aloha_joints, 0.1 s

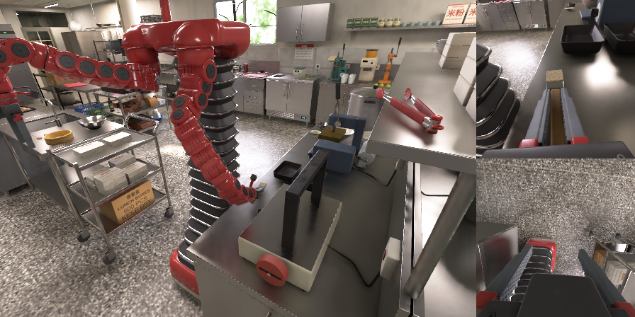R joints -47 37 29 5 -22 -40 -19, 654 -168 438, 0 0 -100, 0 -100 0, 80. L joints 3 17 25 -15 -19 -18 -32, -30 387 21, -89 -15 -44, -16 99 0, 17. Torso joints 877. Camera 856 872 747, -73 -50 -47, -56 83 -3
[0.057, 0.299, 0.442, -0.258, -0.337, -0.311, -0.557, 0.21, -0.826, 0.653, 0.507, 0.079, -0.375, -0.690, -0.340, 1.00, 0.877]

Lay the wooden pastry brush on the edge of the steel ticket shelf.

[-0.031, 0.330, 0.505, -0.271, -0.412, -0.331, -0.561, 0.02, -0.823, 0.653, 0.506, 0.078, -0.375, -0.689, -0.339, 1.00, 0.877]
